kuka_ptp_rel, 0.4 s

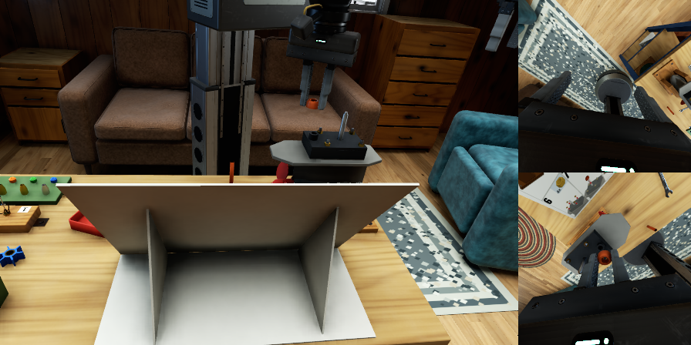R joints 113 27 -115 109 -70 14 50, 502 -202 275, 0 0 -100, -86 -51 0, 23. L joints 123 22 -130 78 -71 35 141, 607 281 369, 0 0 -100, 0 -100 0, 110. Torso joints 813. Base. Camera 899 -651 484, -64 55 -54, 60 79 8

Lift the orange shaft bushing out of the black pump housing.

R: PTP_REL {A1 -7.51, A2 5.42, A3 -2.67, A4 3.62, A5 2.61, A6 -9.73, A7 18.39}
R: GRIP(0.3)
L: PTP_REL {A1 0.09, A2 0.23, A3 0.03, A4 0.23, A5 0.02, A6 -0.08, A7 0.00}
